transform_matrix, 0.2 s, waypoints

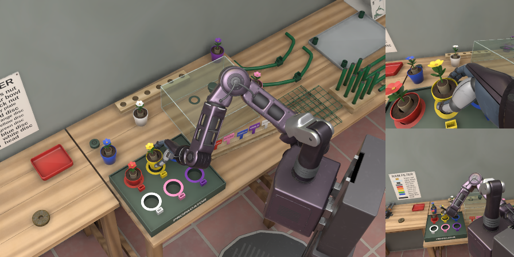R 523 16 90, 56 36 -75, 55 -83 1, 49, tips 13 8 105, 20 70 105, 5 68 105, -8 35 49, -18 34 44. Base. Camera 28 824 1511, 25 -55 -80, -89 -45 3
matrix: 0.616 0.555 0.559 0.523 0.422 -0.832 0.360 0.016 0.665 0.015 -0.747 0.090; gripper: 0.049; thumb: 0.013 0.008 0.105; index: 0.020 0.070 0.105; middle: 0.005 0.068 0.105; ring: -0.008 0.035 0.049; little: -0.018 0.034 0.044
base: 0.000 0.000 0.000

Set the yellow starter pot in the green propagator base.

matrix: 0.590 0.554 0.587 0.523 0.412 -0.832 0.371 0.016 0.694 0.023 -0.720 0.070; gripper: 0.034; thumb: 0.013 0.015 0.104; index: 0.020 0.066 0.105; middle: 0.005 0.065 0.105; ring: -0.009 0.034 0.049
